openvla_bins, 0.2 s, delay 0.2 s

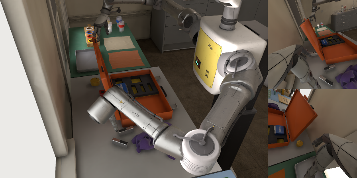R -212 -358 1545, 0 78 62, -56 51 -65, 104, tips 9 -10 133, 26 112 135, 6 113 135, -10 43 75. L -98 130 1007, 25 62 74, 47 59 -65, 73, tips 9 10 133, 17 -112 134, 6 -47 80, -11 -43 71. Base. Camera 938, 0 -79 -62

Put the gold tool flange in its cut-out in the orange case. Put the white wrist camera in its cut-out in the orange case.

128 135 134 128 128 128 255 128 128 128 128 128 128 128 128 128 128 128 128 129 136 134 128 128 128 180 128 128 128 128 128 128 128 128 128 128 128 128 128 128 128
